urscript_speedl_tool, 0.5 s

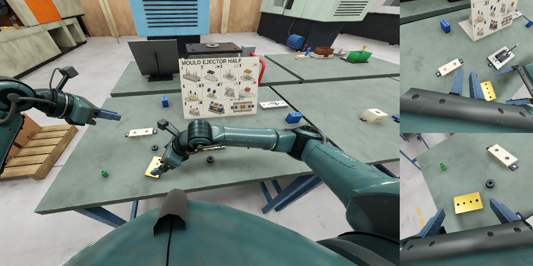R -138 407 270, -66 74 13, 22 2 98, 104. L -289 282 358, 42 71 56, 80 0 -60, 15. Base. Head -9 46. Camera 1342, 0 71 70, 100 0 0

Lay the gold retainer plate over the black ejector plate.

speedl(in_tool([-0.005, -0.002, 0.035, 0.01, 0.00, -0.01]), a=5) # right
rq_move(14) # right
speedl(in_tool([0.000, 0.000, 0.000, 0.00, 0.00, 0.00]), a=5) # left
rq_move(221) # left
set_base([0.000, 0.000, 0.000])
set_head([0.00, 0.00])
